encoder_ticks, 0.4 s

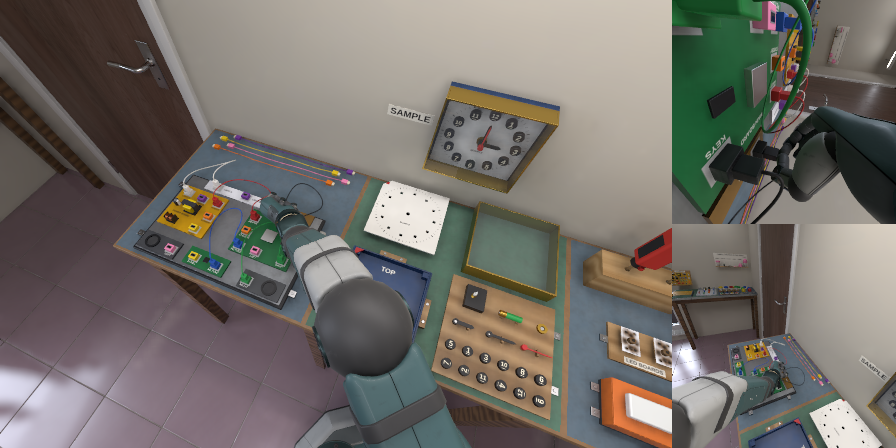R joints -101 63 78 -28 -62, -65 762 40, 40 71 -58, -83 55 11, 0, tips 18 40 105, 19 51 107, 6 43 71. Torso joints 640. Base. Head 77 58. Camera -45 237 743, 11 51 -85, 98 -22 0
899,2761,2940,1733,1343,0,18,40,105,19,51,107,6,43,71,640,0,0,2048,2928,2712

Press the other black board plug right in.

899,2788,2920,1737,1343,0,20,56,95,23,34,95,6,43,67,639,0,0,2048,2926,2712
